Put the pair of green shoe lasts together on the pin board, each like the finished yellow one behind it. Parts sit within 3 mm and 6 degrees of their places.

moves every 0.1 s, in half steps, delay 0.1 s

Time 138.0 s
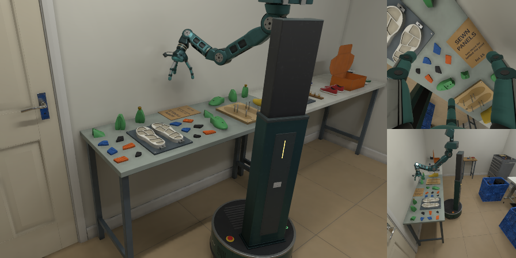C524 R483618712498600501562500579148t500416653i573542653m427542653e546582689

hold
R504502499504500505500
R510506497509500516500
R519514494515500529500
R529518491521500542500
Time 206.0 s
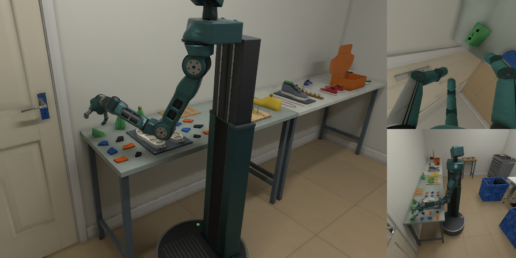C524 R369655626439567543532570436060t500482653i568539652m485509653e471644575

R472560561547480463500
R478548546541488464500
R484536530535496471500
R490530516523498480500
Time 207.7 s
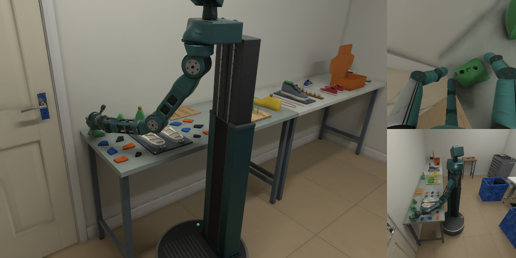C524 R365681640455564562562572471060t500482653i568539652m485509653e462638579

R500530500
R498520499500500500500
R500512500
hold
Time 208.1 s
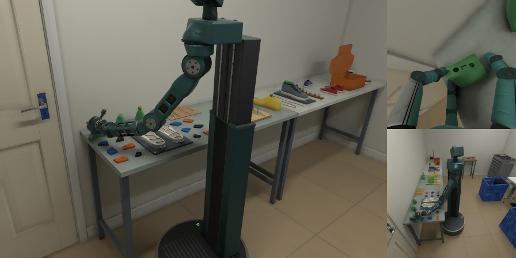C524 R365685640455564563562572471060t500482653i568539652m485509653e460637580

hold
R500502500
hold
Rt500503500i498499500m503498500
Rt500505500i496497500m505497500
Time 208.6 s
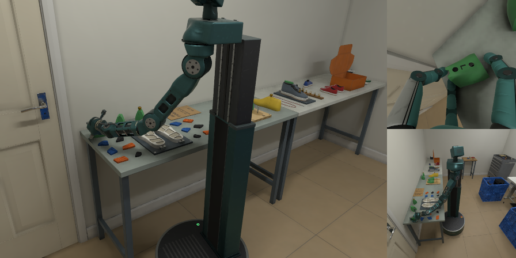C524 R365685640455564563563572471059t500483653i568539652m485509653e460637580

Rt500505500
Rt500505500i495497501m505497500
Rt500506500i495497501m505497500
Rt500506500m505497500
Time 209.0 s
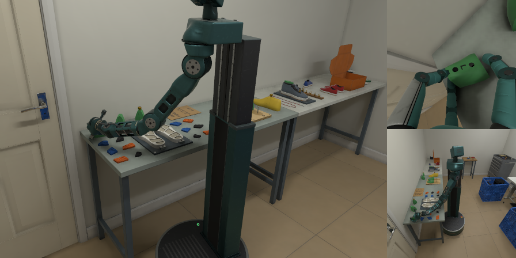C524 R365685640456564563563572471046t500490653i564537652m492505653e460637580

Rt500506499i495497500m505497499
hold
Rt500502499i499499500
Rt500507496i491495502m509495494
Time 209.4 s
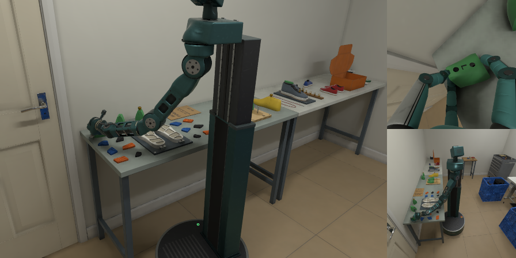C524 R365685640455564563563572471042t500492653i562536652m493504653e460637580

Rt500513493i483490503m516491489
Rt500516490i477486502m520488485
Rt500516491
hold
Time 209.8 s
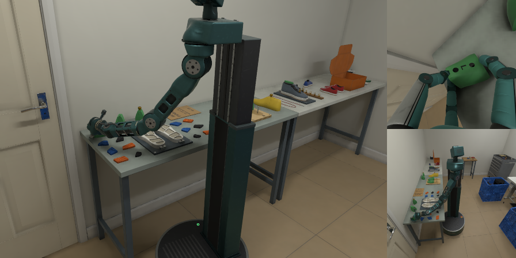C524 R365685640456564563563572471038t500493652i560535653m495503652e460637580

hold
R500492500
R500482500
R501468502t500513493i482490501m516491489
R499456498499502502500t500511494i486492501m514492491
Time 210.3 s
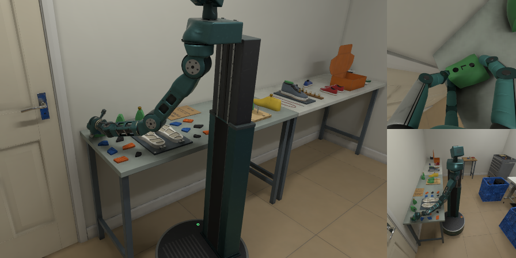C524 R365683640455564562562572470038t500493652i560534653m495503652e462638579

R488448483488510516500t500512494i485491502
R476446463477520528500t500514493i482490501m516491489
R468456449467530537500t500515491i480488501m518489487
R464466444462534541500t500516491i478488501m519489487
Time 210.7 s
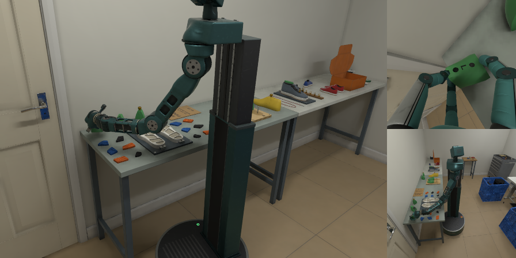C524 R362673635452565559549576456038t500493653i560535653m495503652e460637576

R464474442458536542500
R466478441458536542500
R467484441458538540500m519489486
R467488441455538539500
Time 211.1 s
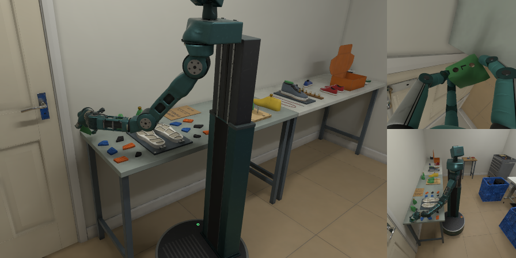C524 R354667621446566552505564423038t500493652i560534653m495503652e451631571

R467488441454538535500
R469488440454538533500
R474488441454538533500
R476490440453538531500
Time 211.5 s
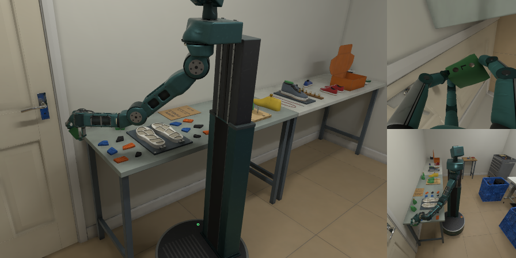C524 R348665610443568545473536411038t500493652i560534653m495503652e440621566

R478488440450538530500
R480486439450540530500
R481488439450540528500
R484488440449540524500
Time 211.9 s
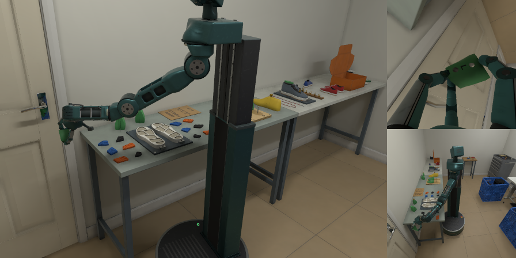C524 R343663597439569538444496417038t500493652i560534653m495503652e433610562

R488488439448540522500
R490490438448540522500
R493490437448542522500
R495488437448542520500
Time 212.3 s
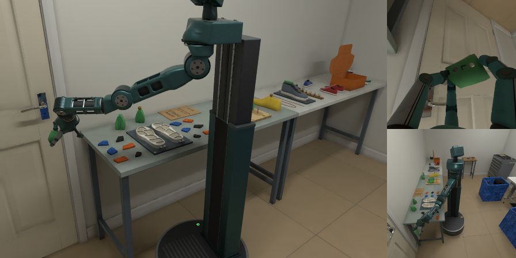C524 R341661584437572530427458446038t500493652i560534653m495503652e429603560

R497488436447540518500
R500488437444540517500
R504490438444542515500
R506490438445542512500
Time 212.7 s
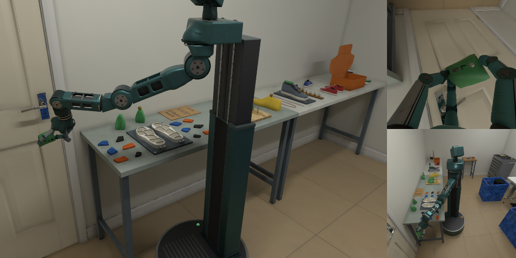C524 R340659570435573521424436490038t500493652i560534653m495503652e430605560

R507490435447542510500
R511490434447542510500
R514490435446542508500
R516490435444542507500
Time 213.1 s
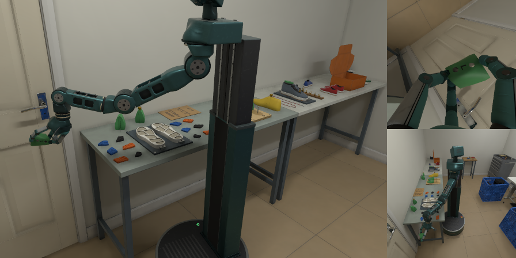C524 R342657556435575513434436539038t500493652i560534653m495503652e434611560

R516488435445544506500
R518490434445544504500
R520490435446542502500
R521490437448542499500
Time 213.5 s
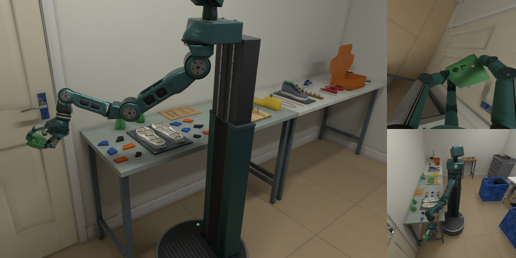C524 R346655542435576503455458579038t500493652i560534653m495503652e440620559

R520492442451540498500
R517492447458536498500
R514494456466528498500
R511494467472522498500
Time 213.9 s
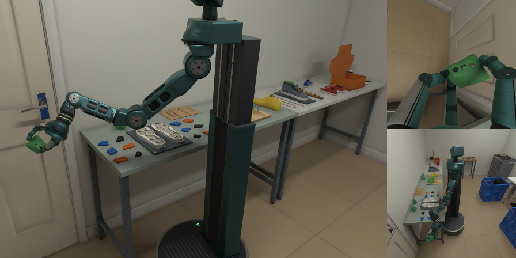C524 R350653529437577496479488597038t500493652i560534653m495503652e446626557

R505496482483512499500
R502500493
hold
hold
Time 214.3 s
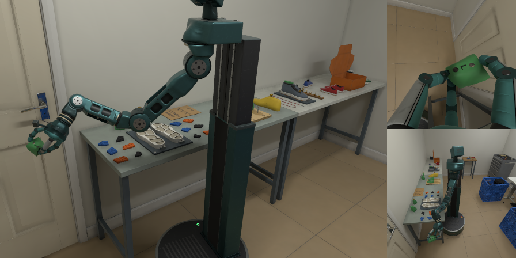C524 R351652526437577493487499599038t500493652i560534653m495503652e447628556

hold
B496500500
B490500499
B482500499
